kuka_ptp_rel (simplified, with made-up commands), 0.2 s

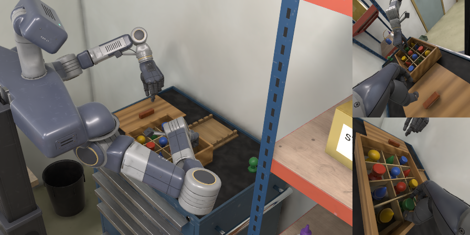R joints 61 80 -103 116 53 -48 25, 453 -146 60, 10 -5 -99, 78 63 4, 24, tips 15 19 125, 15 74 126, 6 43 69, -10 41 60, -22 40 54. L joints 33 72 -60 62 98 -98 -75, 532 153 128, 0 -3 -100, 22 97 -3, 18, tips 15 -24 124, 15 -70 125, 6 -43 74, -10 -40 66, -22 -39 59. Torso joints 685. Base. Camera -350 -1043 1090, 53 62 -58, 76 -65 0

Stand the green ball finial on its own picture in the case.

R: PTP_REL {A1 0.07, A2 0.72, A3 0.76, A4 0.40, A5 1.04, A6 -0.41, A7 -0.12}
R: GRIP(24.6)
R: SET_middle({middle_x 0.0, middle_y -0.8, middle_z 3.1})
R: SET_ring({ring_x 0.1, ring_y -1.7, ring_z 1.6})
R: SET_little({little_x 1.0, little_y -1.6, little_z 2.6})
L: GRIP(18.0)
